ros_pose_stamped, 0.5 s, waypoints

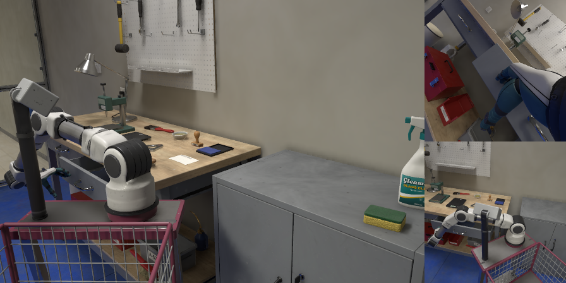R 791 406 16, 43 -43 -79, 84 -13 52, 96, tips 15 -12 123, 21 106 124, 4 106 125, -12 104 123. Camera -821 -439 684, 96 6 -28, 6 -100 -3
pose: {position: {x: 0.7909, y: 0.4056, z: 0.0158}, orientation: {x: 0.750, y: 0.579, z: 0.041, w: 0.318}}
gripper: {position: 0.0960}
thumb: {thumb_x: 0.0150, thumb_y: -0.0120, thumb_z: 0.1231}
index: {index_x: 0.0211, index_y: 0.1061, index_z: 0.1240}
middle: {middle_x: 0.0044, middle_y: 0.1062, middle_z: 0.1254}
ring: {ring_x: -0.0122, ring_y: 0.1039, ring_z: 0.1226}

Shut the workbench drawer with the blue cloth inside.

pose: {position: {x: 0.8632, y: 0.3347, z: 0.0100}, orientation: {x: 0.731, y: 0.565, z: 0.051, w: 0.379}}
thumb: {thumb_x: 0.0150, thumb_y: -0.0116, thumb_z: 0.1234}
index: {index_x: 0.0211, index_y: 0.1062, index_z: 0.1244}
middle: {middle_x: 0.0044, middle_y: 0.1064, middle_z: 0.1254}
ring: {ring_x: -0.0162, ring_y: 0.1173, ring_z: 0.1177}
